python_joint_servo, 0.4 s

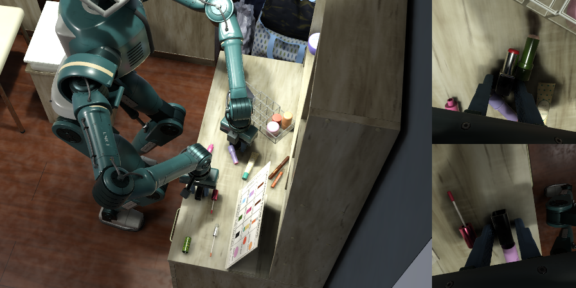R joints 94 66 -124 118 -104 63 147, 362 -301 13, 0 0 -100, -100 3 0, 32. L joints 88 -15 -119 59 -76 66 139, 451 -118 15, 0 1 -100, 92 -39 0, 32. Torso joints 339. Base. Camera 556 -1139 1722, -9 51 -86, 98 18 1
right.servo_j([1.639, 1.149, -2.160, 2.053, -1.813, 1.093, 2.557])
right.gripper.move(0.032)
left.servo_j([1.544, -0.260, -2.077, 1.036, -1.330, 1.144, 2.423])
left.gripper.move(0.032)
torso.move(0.339)
base.move(0.000, 0.000, 0.000)

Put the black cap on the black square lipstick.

right.gripper.move(0.000)
left.gripper.move(0.000)
